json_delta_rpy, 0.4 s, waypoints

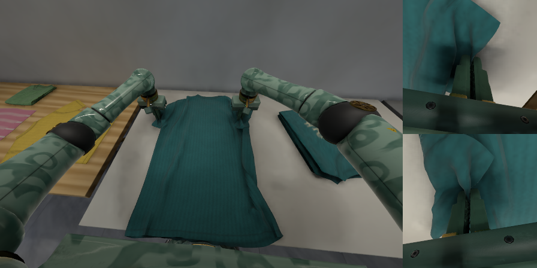R 651 -142 24, 9 -1 -100, -9 100 -1, 4. L 634 263 15, 10 1 -100, 0 100 1, 3. Base. Camera 165 6 489, 62 5 -78, 8 -100 0

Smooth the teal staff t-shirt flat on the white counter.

{"right": {"position": {"x": -0.6, "y": -11.6, "z": 29.0}, "rotation": {"roll": 0.0, "pitch": -0.1, "yaw": 0.0}}, "left": {"position": {"x": 0.0, "y": 13.4, "z": 12.6}, "rotation": {"roll": 0.1, "pitch": 0.1, "yaw": 0.0}, "grip": 0.00}, "base": {"forward": 0.2, "left": 0.0, "turn_left": 0.0}}
